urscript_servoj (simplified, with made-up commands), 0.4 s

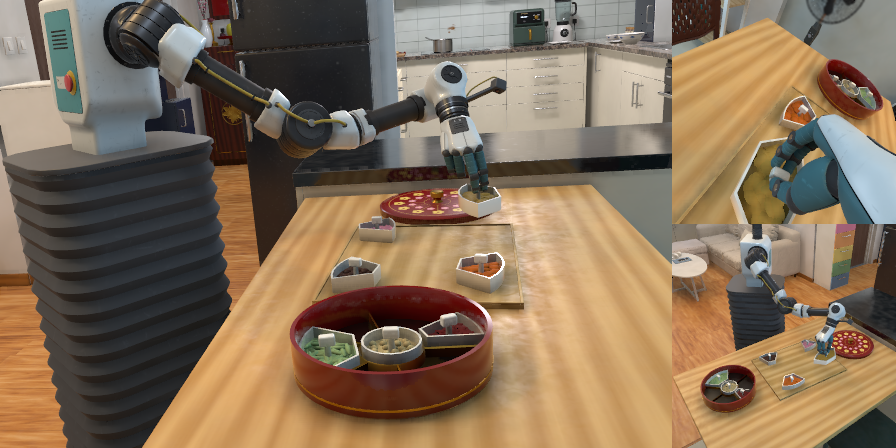R joints 43 28 57 -17 -108 113, 464 -585 894, 12 -12 -99, -70 -71 0, 8, tips 15 36 124, 24 58 125, 6 58 125, -10 42 57, -21 40 52. Torso joints 339. Base. Camera -568 -1383 1215, 61 74 -28, 75 -65 -8
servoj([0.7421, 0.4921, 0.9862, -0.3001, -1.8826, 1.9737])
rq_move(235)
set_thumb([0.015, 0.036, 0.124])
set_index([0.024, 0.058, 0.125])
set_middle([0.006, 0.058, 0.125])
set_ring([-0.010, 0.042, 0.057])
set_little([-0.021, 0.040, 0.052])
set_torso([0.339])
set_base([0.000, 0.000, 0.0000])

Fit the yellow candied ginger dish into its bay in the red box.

servoj([0.7392, 0.4954, 0.9906, -0.2957, -1.8836, 1.9737])
rq_move(255)
set_thumb([0.017, 0.048, 0.120])
set_index([0.023, 0.053, 0.123])
set_middle([0.006, 0.053, 0.122])
set_ring([-0.011, 0.043, 0.056])
set_little([-0.021, 0.041, 0.051])
set_base([-0.003, -0.003, -0.0052])
